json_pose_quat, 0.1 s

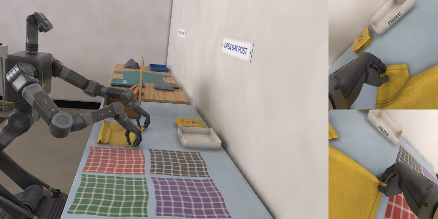R 591 -166 15, 0 0 -100, 100 1 0, 12, tips 15 31 124, 21 57 126, 4 59 125, -13 63 121, -28 62 109. L 651 104 16, 2 -1 -100, -100 -1 -2, 14, tips 15 -30 125, 21 -59 126, 4 -59 126, -12 -60 122, -28 -63 109. Base. Camera 564 -1726 674, 11 95 -28, 99 -9 10
{"right": {"position": [0.591, -0.166, 0.015], "rotation": [0.001, -0.703, -0.711, -0.002], "gripper": 0.012, "thumb": [0.015, 0.031, 0.124], "index": [0.021, 0.057, 0.126], "middle": [0.004, 0.059, 0.125], "ring": [-0.013, 0.063, 0.121], "little": [-0.028, 0.062, 0.109]}, "left": {"position": [0.651, 0.104, 0.016], "rotation": [0.005, -0.710, 0.704, -0.008], "gripper": 0.014, "thumb": [0.015, -0.030, 0.125], "index": [0.021, -0.059, 0.126], "middle": [0.004, -0.059, 0.126], "ring": [-0.012, -0.060, 0.122], "little": [-0.028, -0.063, 0.109]}, "base": [0.000, 0.000, 0.000]}

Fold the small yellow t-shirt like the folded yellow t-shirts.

{"right": {"position": [0.591, -0.166, 0.012], "rotation": [0.000, -0.703, -0.711, -0.002], "gripper": 0.004, "thumb": [0.015, 0.035, 0.124], "index": [0.021, 0.052, 0.125], "middle": [0.004, 0.054, 0.125], "ring": [-0.013, 0.059, 0.121], "little": [-0.028, 0.058, 0.109]}, "left": {"position": [0.650, 0.105, 0.013], "rotation": [0.005, -0.710, 0.704, -0.007], "gripper": 0.001, "thumb": [0.015, -0.037, 0.124], "index": [0.021, -0.052, 0.125], "middle": [0.004, -0.053, 0.125], "ring": [-0.012, -0.054, 0.122], "little": [-0.028, -0.058, 0.109]}}
